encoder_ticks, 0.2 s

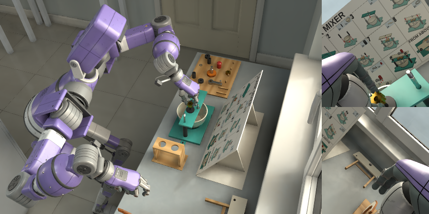R joints 151 99 -82 114 94 -87 11, 405 -432 253, 0 0 -100, 100 9 0, 69, tips 15 5 124, 24 89 126, 6 89 126, -10 40 66. L joints 128 38 -82 119 62 -85 70, 521 54 157, 1 2 -100, -98 19 -1, 7, tips 15 -32 124, 16 -64 125, 6 -45 64, -10 -42 56. Torso joints 305. Base. Camera 696 -943 1287, -20 63 -75, 98 20 -8
3768,3173,1114,3345,3116,1061,2173,69,15,5,124,24,89,126,6,89,126,-10,40,66,3503,2484,1110,3407,2749,1081,2842,7,15,-32,124,16,-64,125,6,-45,64,-10,-42,56,305,0,0,2048

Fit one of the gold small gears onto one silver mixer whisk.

3769,3173,1114,3346,3116,1061,2173,69,15,4,124,24,89,126,6,89,126,-10,40,66,3495,2484,1106,3411,2740,1084,2846,0,16,-45,120,17,-51,121,6,-45,63,-10,-41,57,305,0,0,2048
